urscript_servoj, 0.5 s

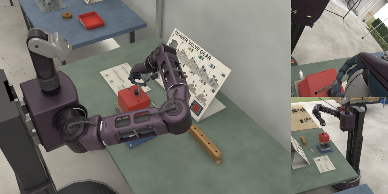R joints 107 33 -89 102 137 -74 -58, 380 4 302, 0 2 -100, -58 82 2, 3, tips 15 27 91, 17 48 92, 5 38 53, -9 36 47, -18 35 43. Torso joints 653. Base. Camera -36 -748 1080, 37 61 -70, 86 -51 1
servoj([1.8603, 0.5732, -1.5618, 1.7874, 2.3919, -1.2907, -1.0068])
rq_move(244)
set_thumb([0.015, 0.027, 0.091])
set_index([0.017, 0.048, 0.092])
set_middle([0.005, 0.038, 0.053])
set_ring([-0.009, 0.036, 0.047])
set_little([-0.018, 0.035, 0.043])
set_torso([0.653])
set_base([0.000, 0.000, 0.0000])

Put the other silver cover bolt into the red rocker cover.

servoj([1.8450, 0.5698, -1.5655, 1.8096, 2.3775, -1.2625, -0.9947])
rq_move(255)
set_thumb([0.016, 0.037, 0.086])
set_index([0.017, 0.039, 0.087])
set_middle([0.005, 0.037, 0.054])
set_little([-0.018, 0.034, 0.044])
set_base([0.000, 0.000, 0.0003])
